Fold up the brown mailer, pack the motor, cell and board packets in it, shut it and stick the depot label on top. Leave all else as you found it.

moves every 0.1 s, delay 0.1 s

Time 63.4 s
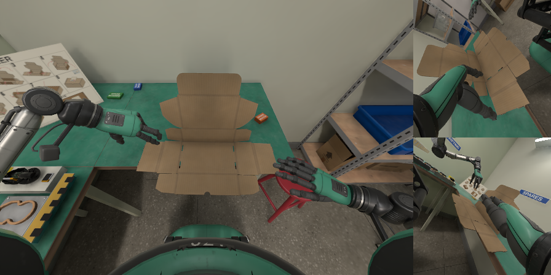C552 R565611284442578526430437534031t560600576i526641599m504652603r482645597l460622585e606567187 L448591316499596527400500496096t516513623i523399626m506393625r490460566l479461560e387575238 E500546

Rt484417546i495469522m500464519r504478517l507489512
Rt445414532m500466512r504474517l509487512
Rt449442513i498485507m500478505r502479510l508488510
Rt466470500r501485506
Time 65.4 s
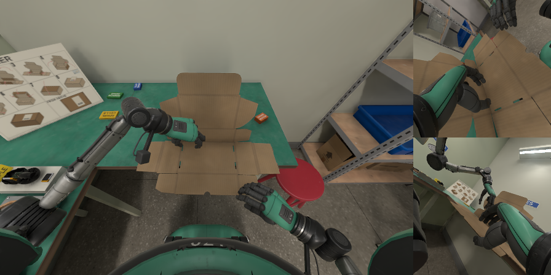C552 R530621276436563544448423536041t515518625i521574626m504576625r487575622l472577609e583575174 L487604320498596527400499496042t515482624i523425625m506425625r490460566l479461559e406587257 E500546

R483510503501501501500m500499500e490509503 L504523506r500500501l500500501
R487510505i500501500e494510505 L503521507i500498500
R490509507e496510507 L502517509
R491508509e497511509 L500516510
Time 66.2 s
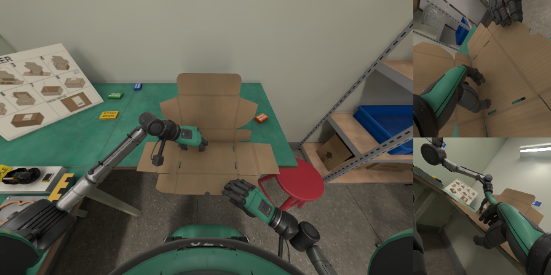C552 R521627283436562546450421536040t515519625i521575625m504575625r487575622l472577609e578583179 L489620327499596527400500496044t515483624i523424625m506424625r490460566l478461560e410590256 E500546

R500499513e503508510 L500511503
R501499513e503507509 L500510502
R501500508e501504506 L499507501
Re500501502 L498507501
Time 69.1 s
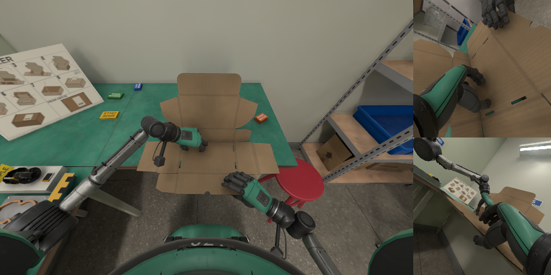C552 R521626289436562546450421536041t515519625i521575625m504574625r487575622l472577609e580587185 L489623329502596528400503496043t515483624i523425624m506424625r490460566l478461560e410591256 E500546

R498479504497494496500 Li502490502
R498476508496492494500e540492522
R497474512495489492500t499503499
R497475517495487490500t499504499
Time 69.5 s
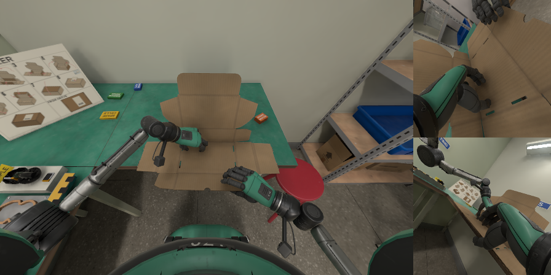C552 R520617290437567538442426535043t516516625i521575625m504574625r487575622l472577609e591584189 L489623329502596528400503496043t515483624i524425625m506424625r490460566l478461560e410591256 E500546

R497477522495486489500t499505499 Li502489501
R497481526495487488500t499506500
R496486529494490488500
R496492530494497487500t498506500 Li502488501
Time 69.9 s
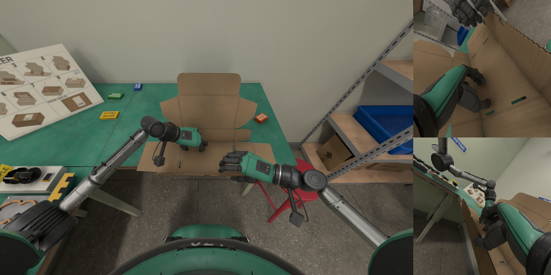C552 R519608297443579521425439526043t516517624i521575625m504574625r487575622l472577609e609581213 L489623329501596528400503496043t515483624i524425625m506424625r490460566l478461560e410591256 E500546

R496496529495504487500t497507499
R495500527496511488500t496508499
R495503526496517490500
R496505523497520494500t495508499
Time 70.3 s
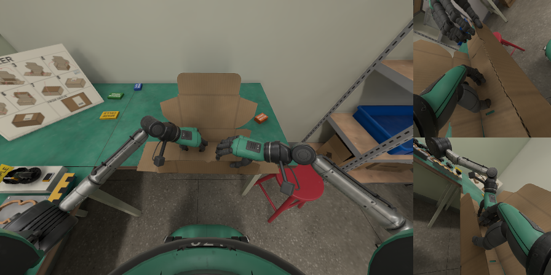C552 R518607308460590516416457534042t517517625i521575625m504574625r487575622l472577609e612580231 L489623329501596528400503496044t515483624i524424625m506424625r490460566l478461560e410591256 E500546

R497506520499521497500 Li502488501
R498508517500521499500t495506499
R499509515500519500500t496504499
R500509513500514500500
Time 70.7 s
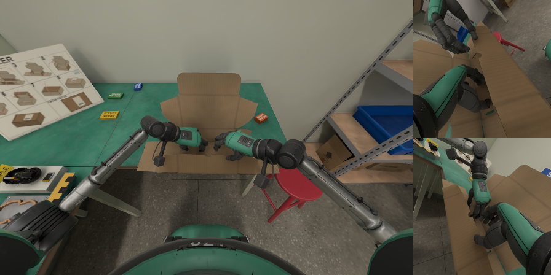C552 R517609316471593523429463559038t515522624i521575625m504574625r487575622l472577609e604588231 L489623329501596528400503496044t515483624i524424625m506424625r490460566l478461560e410591256 E500546

R501510511500510500500t498502499 Li502487501
R501512510500507500500
R501514509500504499500
R501516508t497504500 L500513501
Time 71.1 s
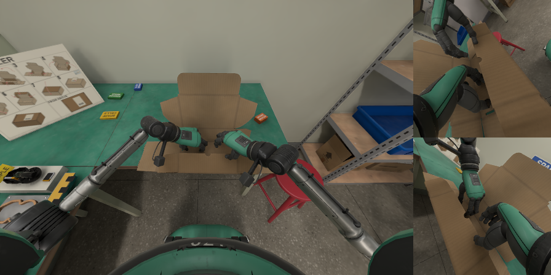C552 R517611320475593528440462571040t515520624i521575625m504574625r487575622l472577609e597594228 L489623330501596529400502496044t515483624i523424625m506424625r490460566l478461560e410591257 E500546

R500517508
R500516508 L500514501i503488501
Rt497503501
Rt497502501 Li504488501
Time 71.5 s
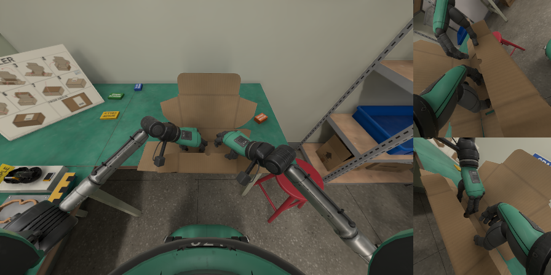C552 R517612322477593528441463572039t515520623i521575625m504574625r487575622l472577609e596595229 L489623330501596529400502496044t515483624i523424625m506424625r490460566l478461560e410591257 E500546

hold
hold
Rt497502501
hold
Rt497501501 Li504488501
hold
Li505488501
hold
hold
Rt496501500
hold
Rt496500500
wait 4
Li504487501
hold
hold
hold
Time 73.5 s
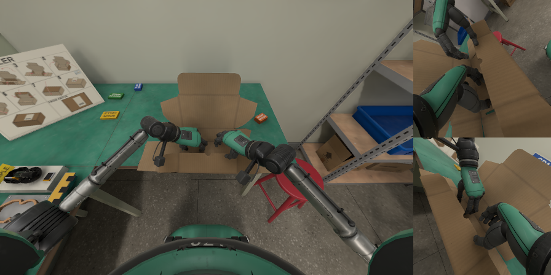C552 R517612322477593528441464572040t515520625i521575625m504574625r487575622l472577609e595595229 L489623330501596529400503496044t515483624i524423625m506424625r490460566l478461560e410591257 E500546

hold
Rt496500501
hold
Li504488501
hold
hold
Rt496499500
hold
hold
hold
hold
hold
hold
hold
Li503488501
Rt496499500
hold
hold
hold
Li504488501
hold
hold
hold
hold
hold
hold
hold
Rt496500501
hold
Li504489501
hold
hold
hold
hold
Rt496499500
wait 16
R502509501500494501500
R503503496499487500500
R503498492500481500500t496498501e529478512
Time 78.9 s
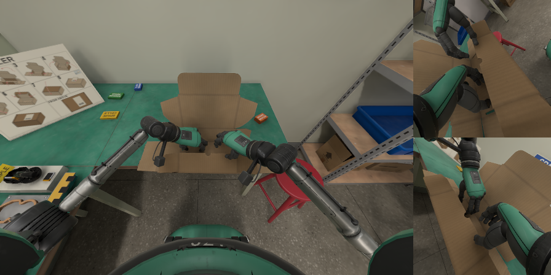C552 R517612320476593526437464569038t514522624i521575625m504574625r487575622l472577609e597594229 L489623330502596529400503496044t515483624i524424625m506424625r490460566l478461560e411591257 E500546

R503495488500477501500
R504494484501476503500t497497501
R505495482502477506500t499498500 L500514500
R506496480503478509500t500498500e518480494 L500513500
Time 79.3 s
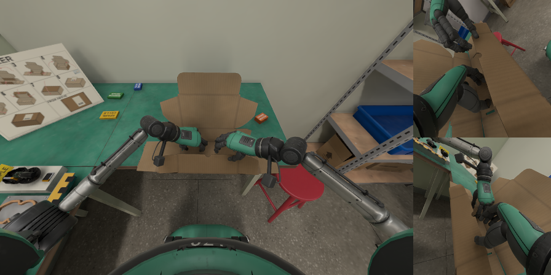C552 R518609313467593518419463545040t512519625i521575625m504574625r487575622l472577609e609583234 L489623329502596528400503496044t515483624i525424625m506424625r490460566l478461560e410591256 E500546

R507496477504481512500t501499499 Li502488500
R507492473504489513500
R507487472503496511500t501500499
R513480478501498504500t502501500
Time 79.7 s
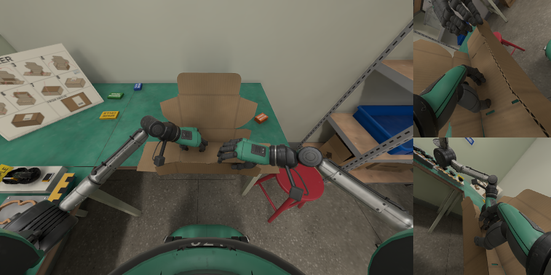C552 R519605302449585515419447525041t513518624i521575625m504574625r487575622l472577609e615576228 L489623329501596528400503496044t515483624i524424624m506424625r490460566l478461560e410591256 E500546

R521477487499497497500 Li502487501
R532487492498495491500 L500513500
R542501492497493486500 Li502488502
R547509492497493483500
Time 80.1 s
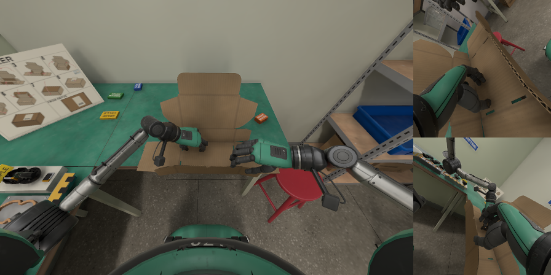C552 R530598295455588512414453521040t514519624i521575625m504574625r487575622l472577609e622565221 L489623329501596528400503496044t515483624i524424624m506424625r490460566l478461560e411591256 E500546

R548510493496493482500
R548510493496492482500
R545509493497492483500 Li502486501
R529506496498495489500
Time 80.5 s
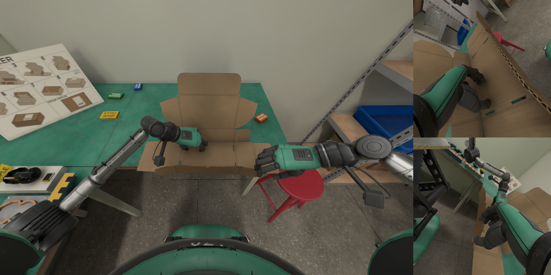C552 R551602291477597504403477513040t514519624i521574625m504574625r487575622l472577609e624557217 L489623329502596528400503496043t515483624i524425625m506424625r490460566l478461560e411591256 E500546

R511503500
hold
hold
Li502485501
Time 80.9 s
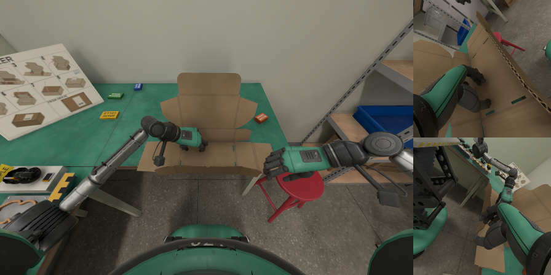C552 R556603290484599503402484510040t514519624i521574625m504574625r487575622l472577609e624556215 L489623329502596528400503496044t515483624i524425625m506424625r490460566l478461560e411591256 E500546

hold
R501501502
R501502503
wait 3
Rt505502500i500504500m500501500 Li502484501
Rt530517498i501519499m500513503r500505501l500501500
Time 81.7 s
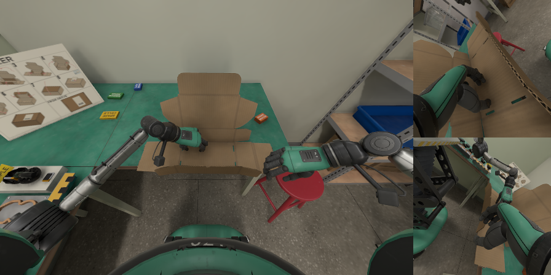C552 R556603290484599503402484510040t515519624i521575625m504574625r487575622l472577609e625556216 L489623329502596528400503496044t515483624i524424625m506424625r490460566l478461560e411591256 E500546

Rt549538485i503541492m500538501r499516501l497509499
Rt547556468i505556478m500559490r497549491l493523493
Rt518563456i504546475m500557479r496554484l491533486
Rt491551463i502523484m500533482r497542481l492531482
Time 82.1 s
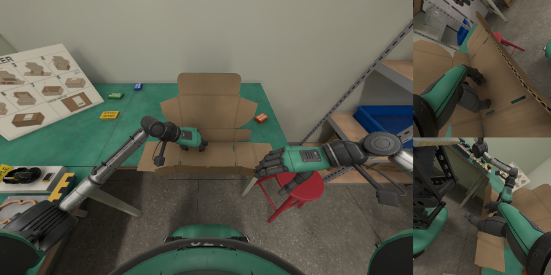C552 R556603290484599503402484510046t571564603i525626612m504625623r485610620l467593605e625556216 L489623329502596528400503497044t515483624i523424625m506424625r490460566l478461560e411591256 E500546

Rt487527479i501509492l496518487
Rt493508494i500501499m500501499l498507494
Rt498496507i501493506m500480512r500491506l499500500
Rt493488515i502483514m501423512r503445517l501482511
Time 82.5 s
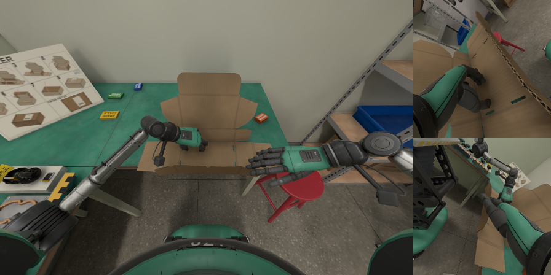C552 R556603290484599503402484510026t560601575i526640601m504645610r483638604l461618590e625556216 L489623329502596528400503497044t515483624i523424625m506424625r490460566l478461560e410591256 E500546

Rt483482517i503480515m501399473r506406490l510438508
Rt475482512i502478513m501425441r506416450l516422475
Rt482489505r504457444l513445452
Ri500491504l508482461
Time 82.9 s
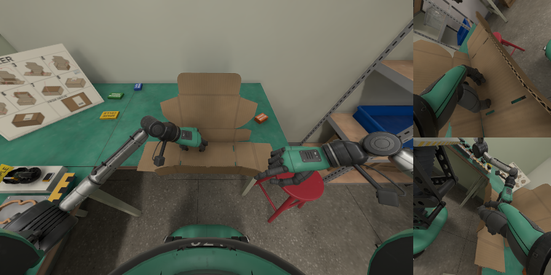C552 R556603290484599503402484510000t538583594i529615619m505540577r490538581l473542585e625556216 L489623329502596528400503497044t515483624i523424625m506424625r490460566l478461560e410591256 E500546

Rt498498500m500500494l503500485
Rt499498500r500501494l501501495
R499508503499499499500
R497521505500497497500m500500499r500500498l500500498e507486517 Li503484501
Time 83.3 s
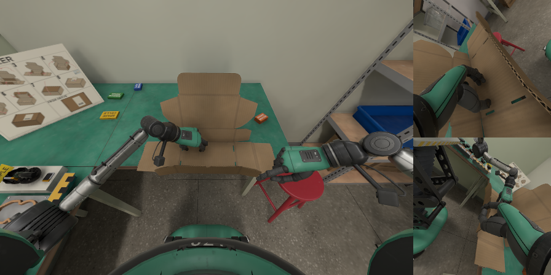C552 R556604290484599502402484510000t533579594i529610621m505540565r490537561l478537556e625556216 L489623329502596528400503497044t515483624i523424625m506424625r490460566l478461560e410591256 E500546

R499529508500496497500r500500499l500500499
R502530511500498497500
R509526515501503499500
R518520521502508502500
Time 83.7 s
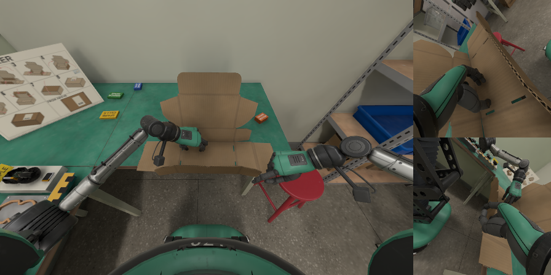C552 R557615293489599502401489507000t533578594i529610621m505540564r490537559l478537555e628549225 L489623329502596528400503496044t515483624i524424625m506424625r490460566l478461560e410591256 E500546

R519517526502511506500 L500513500
R512518530501510509500 Li502484501
R501518533500506509500
R491513535499502507500i499500500
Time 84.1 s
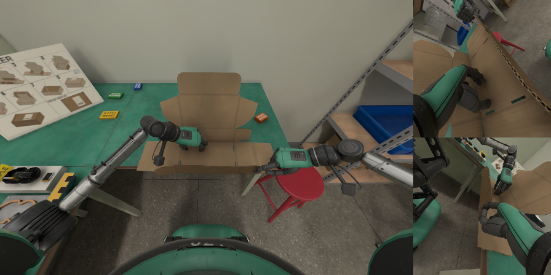C552 R562623304480598506404479520000t533578594i530610621m505540564r490537559l478537554e626554226 L489623329501596528400503496044t515483624i524424626m506424625r490460566l478461560e410591256 E500546

R481508533499498504500
R475505529499494501500
R472503523500491500500i498501500
R470502518501489500500
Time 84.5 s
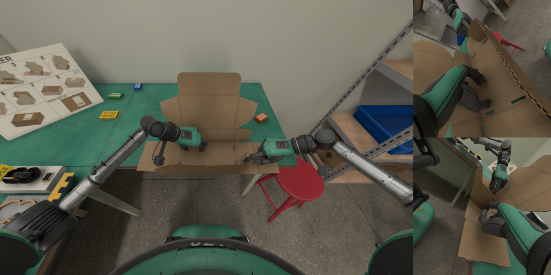C552 R554626317474597503405474515000t533578594i529609621m505540564r490537559l478537554e618571236 L489623329501596528400503496044t515483624i524424626m506424625r490460566l478461560e410591256 E500546

R471502511500488500500
R474502505500488500500 Li503483500
R477503500500490500500
R481503497499491500500i501502500
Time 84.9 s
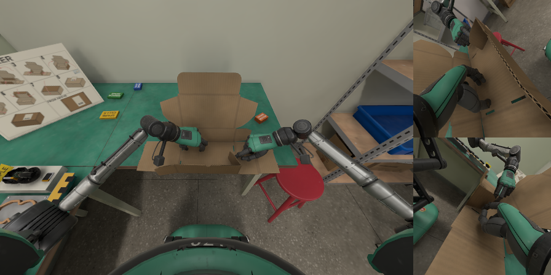C552 R542627320474597499403474498000t533578594i528609622m505540564r490537559l478537554e610579248 L489623329501596528400503496044t515483624i524424626m506424625r490460566l478461560e410591256 E500546

R485502495498493500500 L500512500
R489503495498494500500
R492503495498496500500
Ri501500500
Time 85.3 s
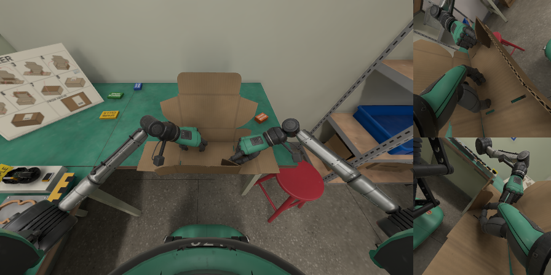C552 R536628317475597494404474488000t533578594i528610622m505540564r490537559l478537554e606581252 L489623329501596528400502496044t515483624i524423625m506424625r490460566l478461560e410591256 E500546

hold
Ri501500499
hold
Ri501501499 Li502485501
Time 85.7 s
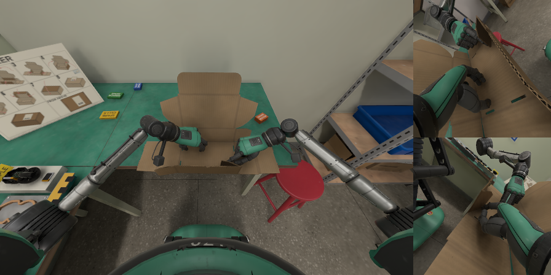C552 R535628316475597493404474488000t533578594i529610622m505540564r490537559l478537554e605582252 L489623329501596528400502496044t515483624i524423625m506424625r490460566l478461560e410591256 E500546

hold
hold
hold
hold
Li502485500
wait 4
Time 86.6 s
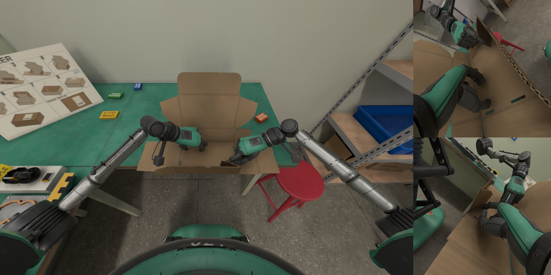C552 R535628316475597493404474488000t533578594i529610621m505540564r490537559l478537554e605582252 L489623329501596528400502496044t515483624i524423625m506424625r490460566l478461560e410591256 E500546

hold
Ri501500500
hold
Li502486500
Ri500499500
Li502486501
R506501505500502500500
R517502510502508500500
R528503511503513500500i500500501 Li503487501
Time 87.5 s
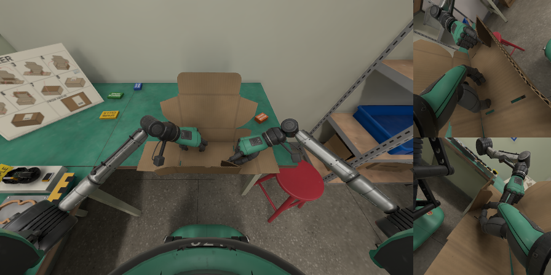C552 R536628317475597494404474489000t533578594i529609621m505540564r490537559l478537554e606581252 L489623329501596528400502496044t515483624i524423625m506424625r490460566l478461560e410591256 E500546

R536504505502515500500
R540499505500513499500
R541491513498507497500 L500513500
R538484523496502496500i500500499
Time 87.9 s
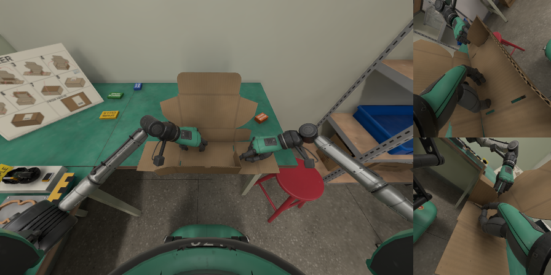C552 R550628320475597501404475508000t533578594i529610622m505540564r490537559l478537554e612577244 L489623329501596528400502496044t515483624i524423625m506424625r490460566l478461560e410591256 E500546

R533479532496498495500
R528477538496497495500 Li502487501
R523476541496497494500
R515476544496497494500
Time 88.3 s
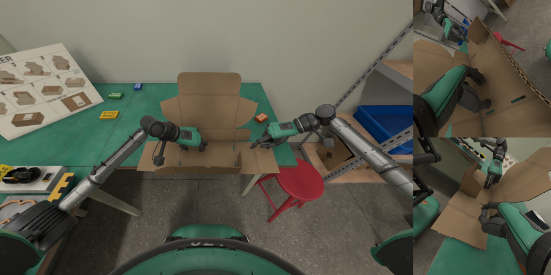C552 R565619332481598496402481509000t533578594i529609621m505540564r490537559l478537554e611574254 L489623329501596528400503496044t515483624i524423625m506424625r490460566l478461560e410591256 E500546

R504479548497498495500
R489485546497499495500
R474494539498499496500
R471506526499500497500
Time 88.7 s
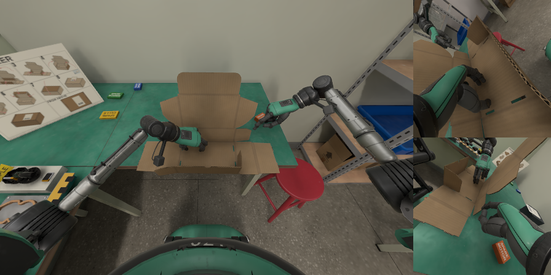C552 R568610350488599491401489507000t533578594i529610621m505540564r490537559l478537554e600568275 L489623329501596528400503496044t515483624i524424625m506424625r490460566l478461560e410591256 E500546

R479519509
R494525493500500501500
R510521481500500503500e517511479
R516518474501500505500
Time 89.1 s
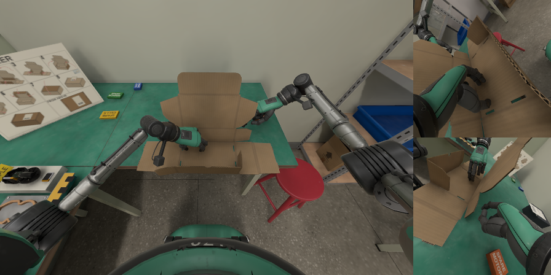C552 R560615355490599489401491507000t533578594i529610621m505540564r490537559l478537554e593569280 L489623329502596528400503496044t515483624i524423625m506424625r490460566l478461560e410591256 E500546

R512519471501500508500
R503518470501501509500
R495515469502502509500i500499501
R488512469505504507500
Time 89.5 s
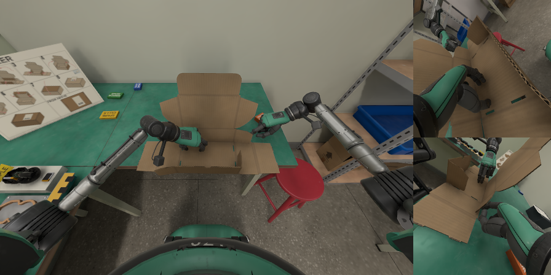C552 R563623342480598491402481507000t533578594i528610621m505540564r490537559l478537554e602575267 L489623329502596528400503496044t515483624i524424625m506424625r490460566l478461560e410591256 E500546

R481508471507508503500
R475504475506511501500i501501500
R471502481503512500500
R470503489501513500500i502502499
